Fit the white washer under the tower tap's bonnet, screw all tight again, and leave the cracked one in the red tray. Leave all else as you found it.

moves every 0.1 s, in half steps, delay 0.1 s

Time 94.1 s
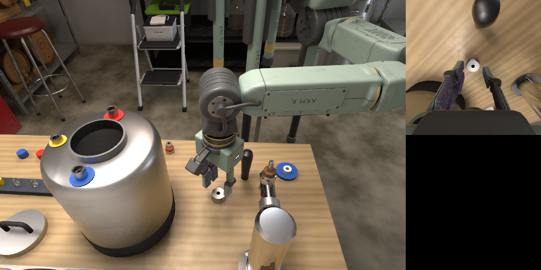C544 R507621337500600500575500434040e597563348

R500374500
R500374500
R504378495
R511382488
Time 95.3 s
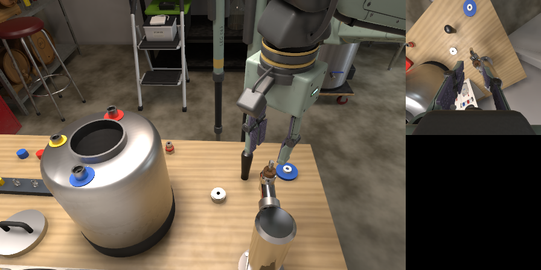C544 R527577319500600500575500433040e606545354

R500538500
R500526500500500500475e506498502
R500510500500506500500
R500502500500510500500
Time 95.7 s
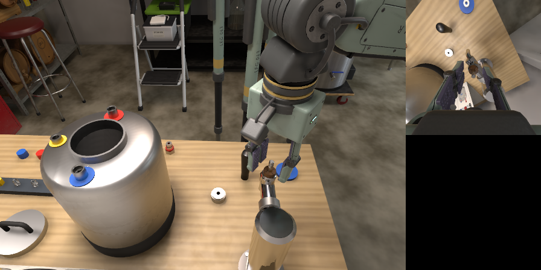C544 R528586318500600500575500433040e608548354

R499500502500508500500
hold
R500500500
hold
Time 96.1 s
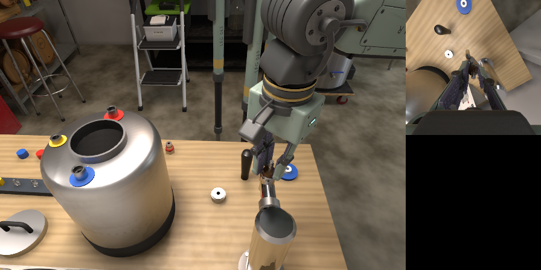C544 R528586319500600500571500430019e608548354

R500500500500500500495
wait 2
R500482500500510500500
R499460502500520500500
R496440505500532500500
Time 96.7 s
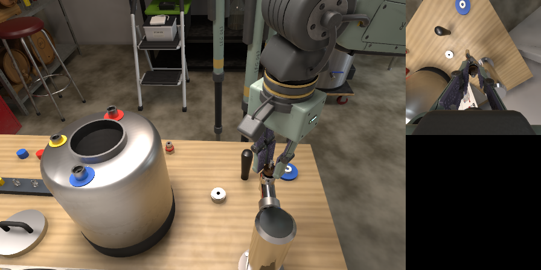C544 R528584319500600500568500426019e608547354

R489432512500540500500
R470452537500546500500
R450484560500550500500
R436514580501556498500
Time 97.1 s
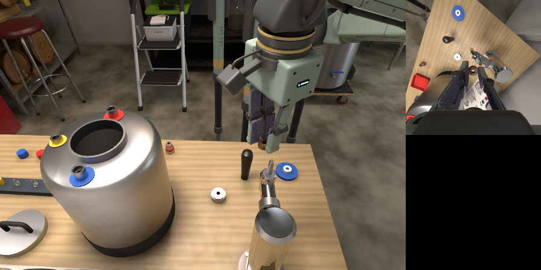C544 R524573324500600499542499409019e604542355

R428526591503562500500
R422530596502566501500e455500494
R419532599502568501500e448494496
R417532595500568500500
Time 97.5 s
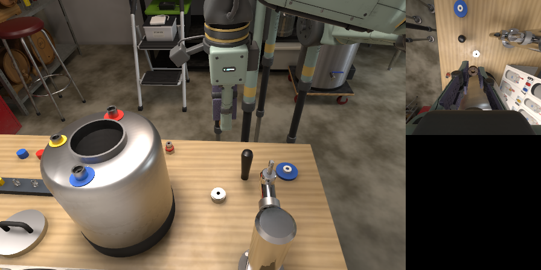C544 R508578343501600500497500400019e595543353

R412534592502568501500
R408534581502566501500
R400534575502568501500
R395532562500566500500
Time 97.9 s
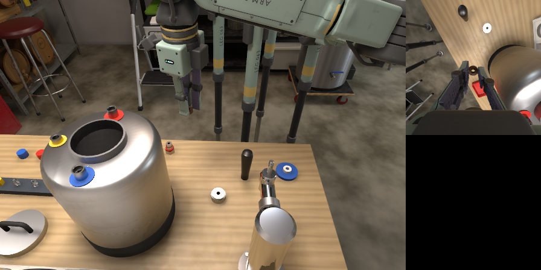C544 R489585363501600500448500415019e578545352

R390532551499566502500
R381532537500568503500
R377530521500566503500
R376530510499566502500
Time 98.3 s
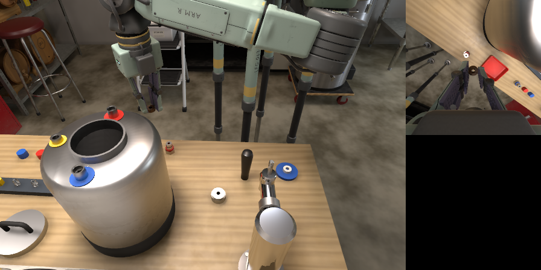C544 R464592373501600501413501450019e554550356

R379532505499564502500
R397532501499556502500
R420536498498548503500
R451544496498534503500
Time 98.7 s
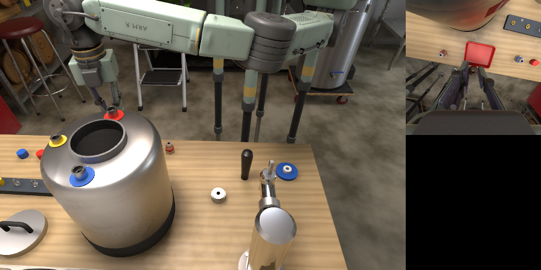C544 R441599374502600500400502493019e530555368

R481548496500520503500
R496540495500508503500
R501526496
hold
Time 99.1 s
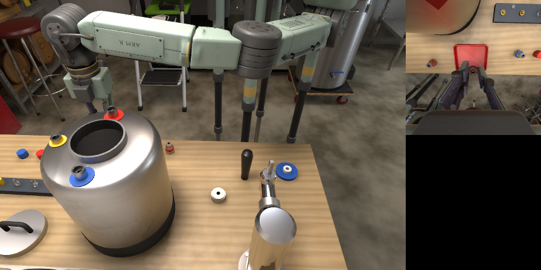C544 R436608374500600500400500507019e525560371

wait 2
R500500500
R500502500
R503514500
R507530500
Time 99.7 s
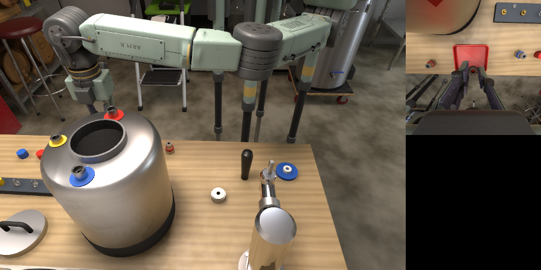C544 R436609374500600500400500507019e526561371

R509548502
R509562502
R506568502
R503564500
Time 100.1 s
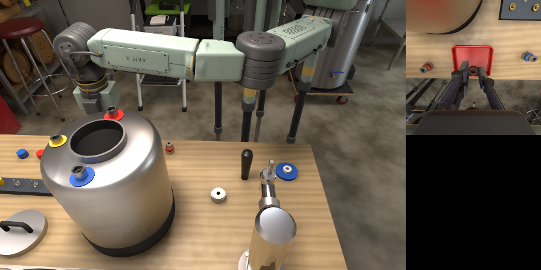C544 R438619374500600500400500507019e528565368

R500554500
R500542500
R500528500
R500516500500500500510
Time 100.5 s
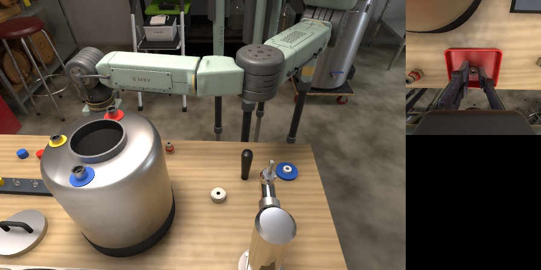C544 R438631374500600500400500507019e528571367

R500508500500494500500
R500504500500490500500
R500500500500492500500
hold
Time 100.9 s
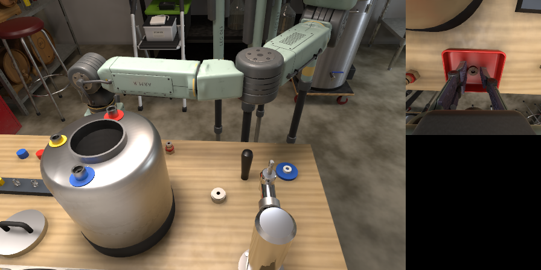C544 R438633374500600500400500503029e528572367

hold
R500500500
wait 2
R500482500
R502460501500500500515
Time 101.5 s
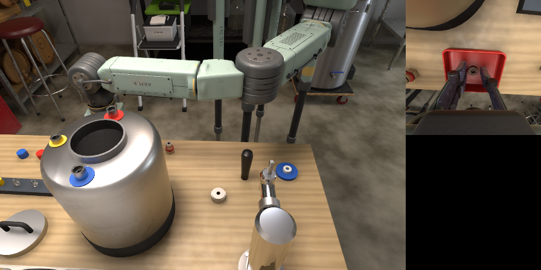C544 R438633374500600500400500501029e528572367

R506438502
R516430505
R548446513
R582474523e566490454
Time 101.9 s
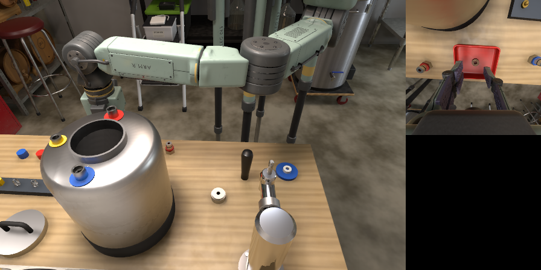C544 R441619375500600500400500502044e530566366

R606492531e588504445
R621498535
R626498528
R632500520
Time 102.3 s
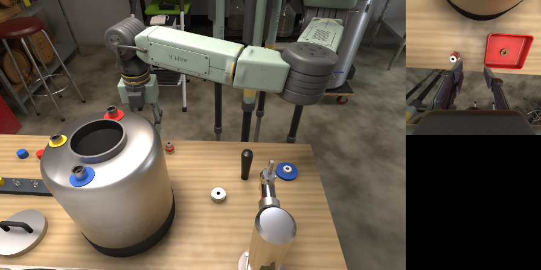C544 R464617382499600499400499502044e547565356

R632500506
R629502493
R630500479
R630500469e630512492
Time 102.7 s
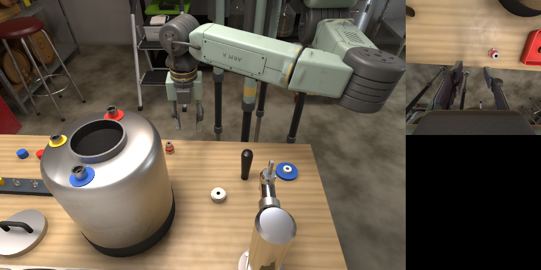C544 R492617382499600499400499502044e572565348

R624500460e633516501
R623500451e635520513
R618500445
R618500441e634508537
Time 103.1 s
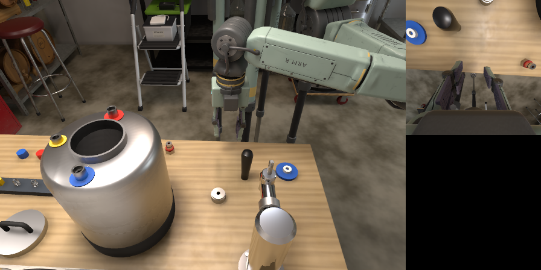C544 R518617373499600500400499502044e601568348

R614500440e629478551
R613500442e620478559
R600500449
R581504458
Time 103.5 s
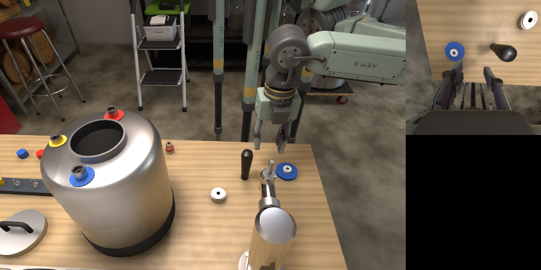C544 R542617361499600500400499501044e629567359

R555522469
R529536484
R512534494
R504522498
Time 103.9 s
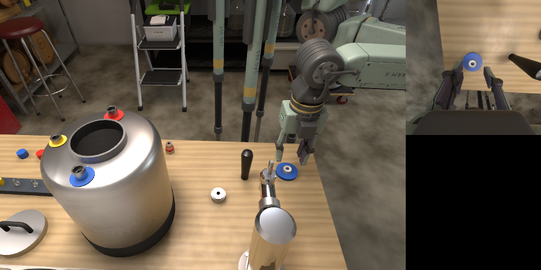C544 R552622355500600500400500501044e641571366

R500512500
hold
hold
hold
R500512500500500500492
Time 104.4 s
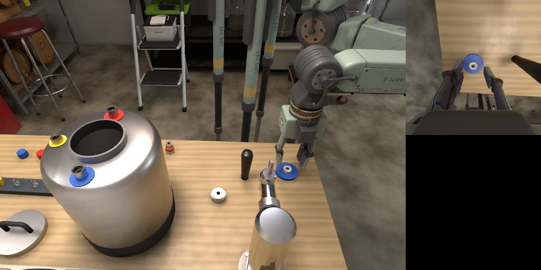C544 R552624355500600500400500501044e642572367

R500524503
R500530503
R500528500
R500522500
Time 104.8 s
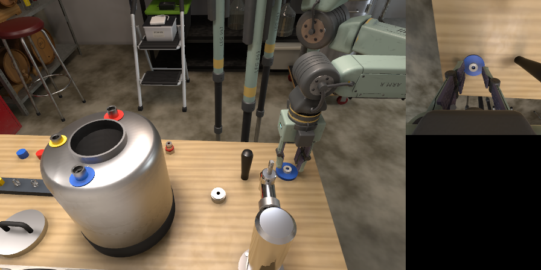C544 R553628355500600500400500502036e642574367

R500514500500500500478
R500506500500494500500
R500500500500490500500
R500500500498492499500
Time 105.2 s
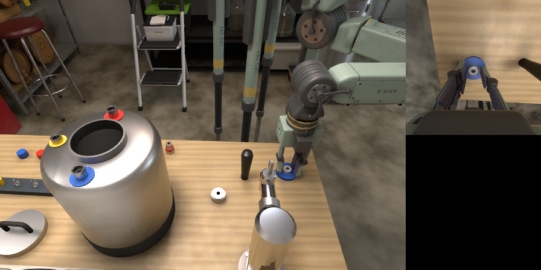C544 R553632355500600500400500500026e642576367

hold
hold
R500482500500504500500
R500462500500508500500
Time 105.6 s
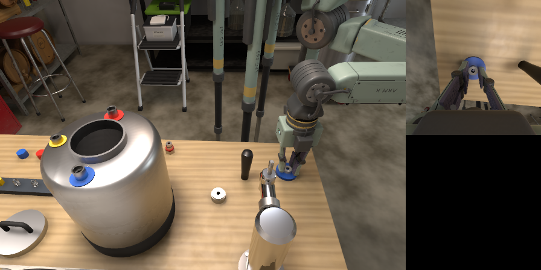C544 R553632355500600500400500496019e642575367

R498438499500514500500
R496422495502518501500
R490402483503522500500e482432494
R481392471501524498500e472416491
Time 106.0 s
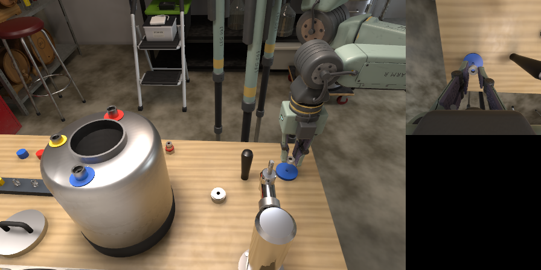C544 R552619355500600499400500506019e641569366

R470392456500526500500e460404493
R460400443500528500500e450418488
R452410430500528500500e435444477
R448422422500526500500
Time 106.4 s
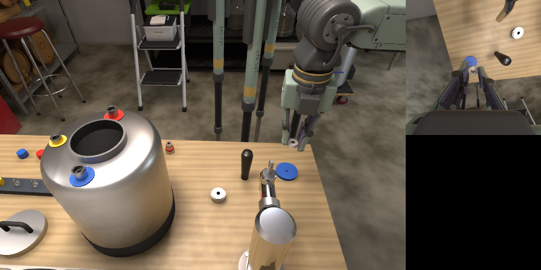C544 R546596346500600500403500525019e633551364

R446426418499526502500
R449432425497524500500
R456440435497522500500
R464454444497518500500
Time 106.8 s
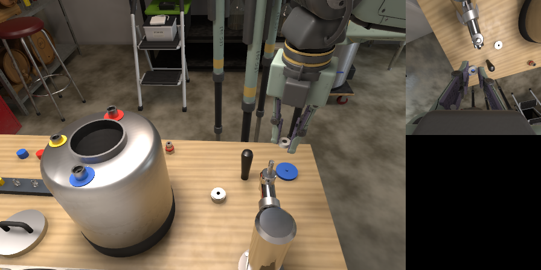C544 R535580329500600501410500543019e617544358

R471476451498514499500
R479498465498510499500
R487512480
R496516492
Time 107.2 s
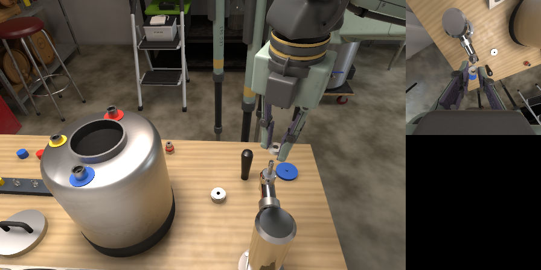C544 R528574319501600501415500553019e606542355

R500512500
hold
hold
hold
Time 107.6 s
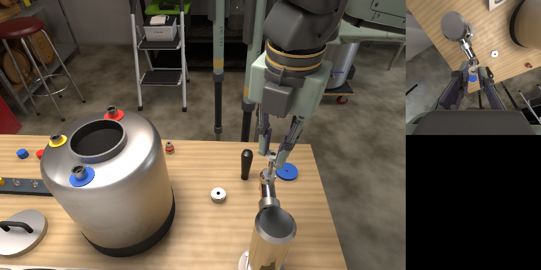C544 R528576319500600500415500553019e606543355

R500512500
R500522500
R501526498
R501526498
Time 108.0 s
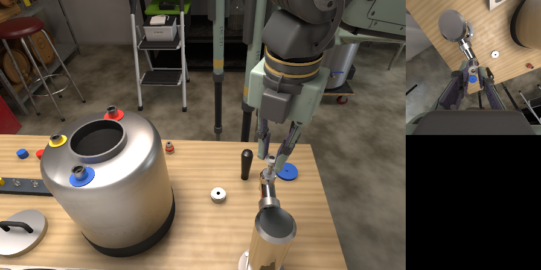C544 R528579319500600500415500553019e606544355

R500528500
R500528500
R500522500
R500514500
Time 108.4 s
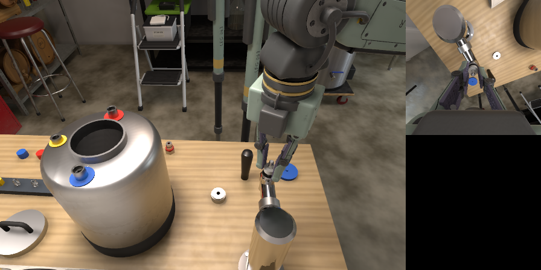C544 R528585319500600500415500553019e607547354

R500508500
hold
hold
hold
R500500500500500500510
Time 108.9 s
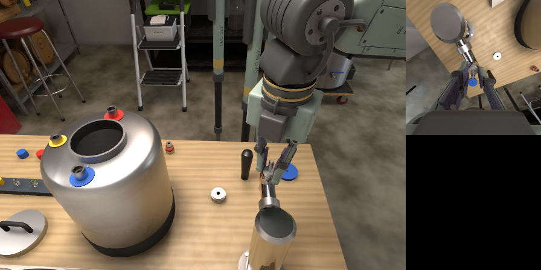C544 R528586319500600500415500553019e608548354

hold
hold
hold
hold
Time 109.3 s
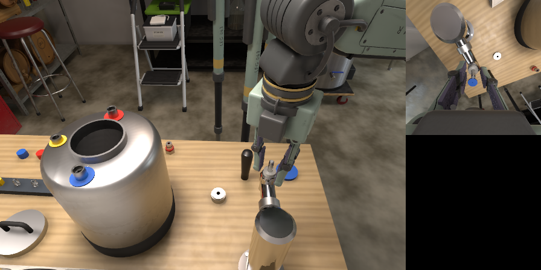C544 R528586318500600500415500553029e608548354

hold
R500492500500494500523
R500476500500486500500
R498454503500474500500
R496436505500462500500
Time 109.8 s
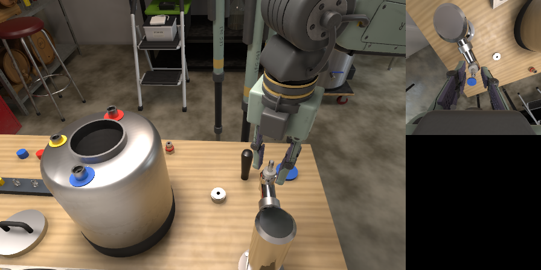C544 R528584318500600500413500549036e607547354

R481438516500452500500
R458456536500448500500
R435482554500442500500
R421502566500434500500
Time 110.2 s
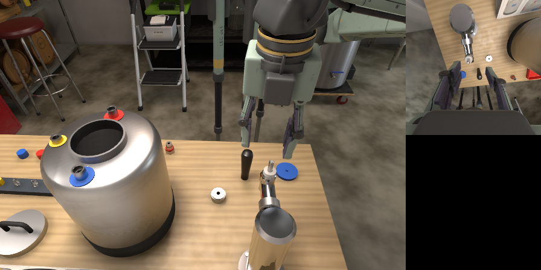C544 R524572322500600500402500518052e603539356

R425534564500430500500
R443570550499428502500
R465602531500426503500e491538481
R486616512502426501500e505554476
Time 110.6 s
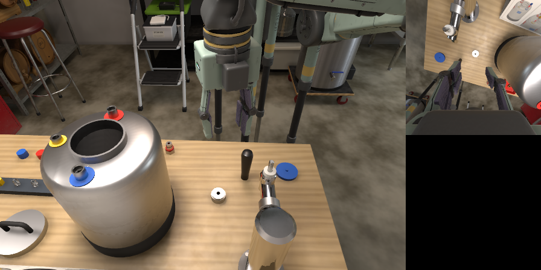C544 R509579335501600499405500468052e594536356

R495620504502426501500
R499612502499430502500
R500600500499436502500
R501588498500446500500
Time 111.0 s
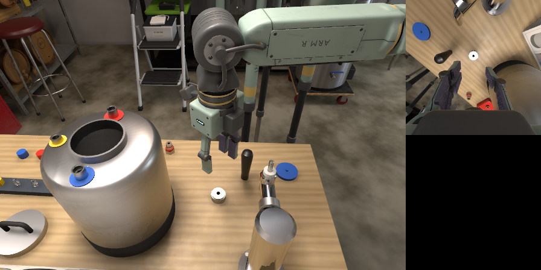C544 R506603337501600500435500424052e595545352

R501574498500456500500
R502558501499468502500
R500540500499482502500
R500526500502492501500
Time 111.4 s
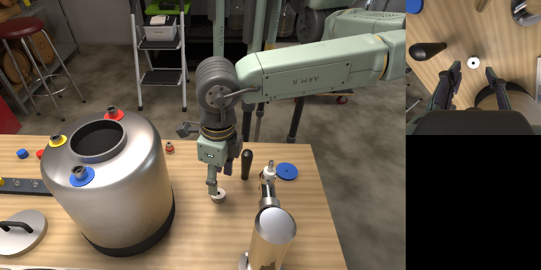C544 R507620337500600500464500407052e595550351

R500514500
R500504500
hold
R500500500
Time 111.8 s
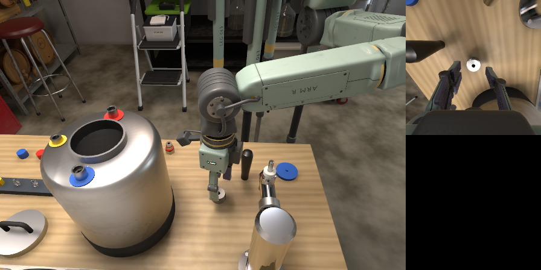C544 R507624337500600500467500405052e595552350

hold
R500508500500500500494
R500522500
R500534500
R500538500
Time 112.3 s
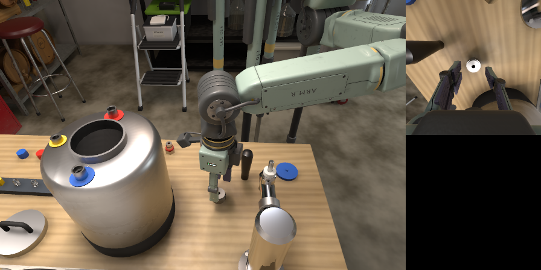C544 R507626337500600500467500405048e595553350

R500532500
R500522500
R500512500500498500479
R500506500500492500500
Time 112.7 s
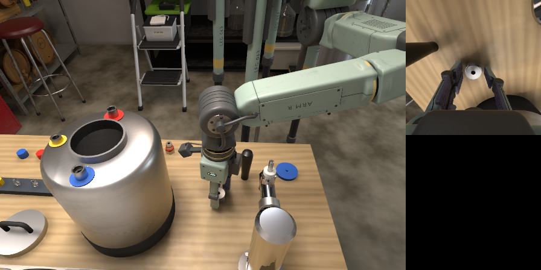C544 R507633337500600500467500405046e595556349

R500502500500490500500
hold
hold
hold
